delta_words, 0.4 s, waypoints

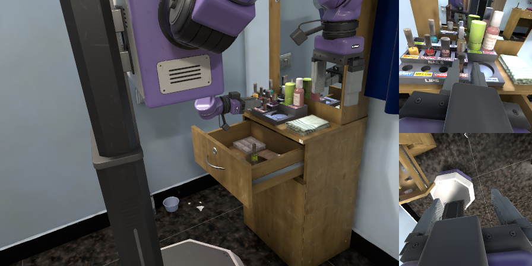R 276 240 677, 0 100 0, 33 0 -95, 94. L 179 429 1190, 92 13 38, 38 6 -93, 24. Base. Camera 1159, -4 41 91, 100 9 0

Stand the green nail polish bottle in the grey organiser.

R right 0 L left 30 down 15 near 35 tipnear 1 cw 13 tipleft 19 B500500500
